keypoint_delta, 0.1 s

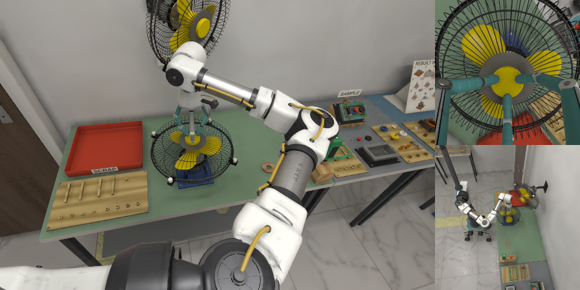R -59 580 600, 0 100 1, -81 1 -58, 29, tips 0 -21 198, 18 10 198, -18 10 198. Base. Camera 1601, 4 72 69, 100 -6 0

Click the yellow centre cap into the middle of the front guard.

R501511501521499513479499482t500488503i511507504m489507503 B500500500
